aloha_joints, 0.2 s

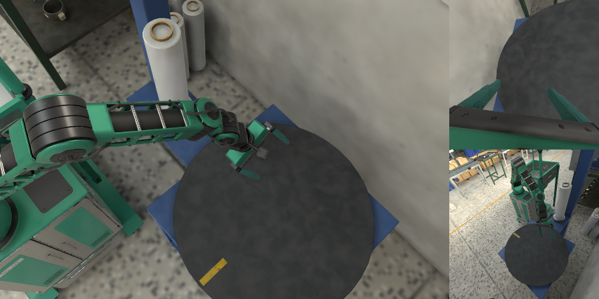R joints -60 46 11 87 16 14 57, 633 670 775, 32 42 -85, 7 -90 -42, 128. Camera 849 251 1896, -27 27 -92, 67 74 2
[-1.041, 0.806, 0.199, 1.521, 0.279, 0.249, 0.986, 1.00]

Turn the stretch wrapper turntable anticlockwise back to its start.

done
